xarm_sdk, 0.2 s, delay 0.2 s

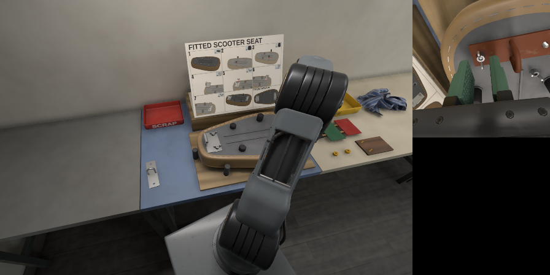R 370 -398 133, 0 1 -100, -97 25 0, 24. Base. Camera 9 133 647, 58 -28 -77, -43 -90 0
arm.set_servo_cartesian([370.4, -398.2, 133.5, 179.8, 0.4, -104.8])
arm.set_gripper_position(218)
base.move(0.0, 0.0, 0.0)

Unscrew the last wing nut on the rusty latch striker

arm.set_servo_cartesian([370.3, -398.3, 113.1, 179.8, 0.4, -104.7])
arm.set_gripper_position(1)
